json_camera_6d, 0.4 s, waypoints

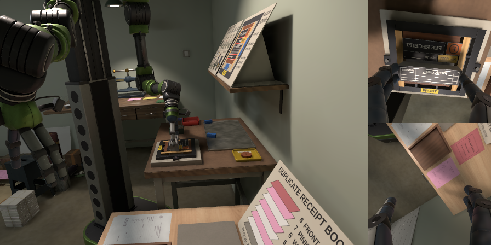R -296 91 470, 7 95 29, 86 9 -50, 126, tips 0 -75 146, 12 74 147, -12 74 147. L -47 73 1127, 7 95 29, -1 30 -96, 114, tips 0 66 146, 12 -65 147, -12 -65 147. Base. Camera 473, -7 -96 -29
{"right": {"position": [-0.296, 0.091, 0.470], "rotation": [0.503, -0.285, 0.816, 0.861, 0.087, -0.501], "gripper": 0.126, "thumb": [0.000, -0.075, 0.146], "index": [0.012, 0.074, 0.147], "middle": [-0.012, 0.074, 0.147]}, "left": {"position": [-0.047, 0.073, 1.127], "rotation": [0.998, -0.063, -0.029, -0.009, 0.296, -0.955], "gripper": 0.114, "thumb": [0.000, 0.066, 0.146], "index": [0.012, -0.065, 0.147], "middle": [-0.012, -0.065, 0.147]}, "base": [0.000, 0.000, 0.000]}

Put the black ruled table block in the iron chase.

{"right": {"position": [-0.296, 0.091, 0.470], "rotation": [0.503, -0.286, 0.816, 0.861, 0.087, -0.501], "gripper": 0.126, "thumb": [0.000, -0.075, 0.146], "index": [0.012, 0.074, 0.147], "middle": [-0.012, 0.074, 0.147]}, "left": {"position": [-0.046, 0.076, 1.127], "rotation": [0.997, -0.064, -0.031, -0.011, 0.294, -0.956], "gripper": 0.099, "thumb": [0.000, 0.039, 0.148], "index": [0.012, -0.041, 0.150], "middle": [-0.012, -0.043, 0.150]}, "base": [0.000, 0.000, 0.000]}
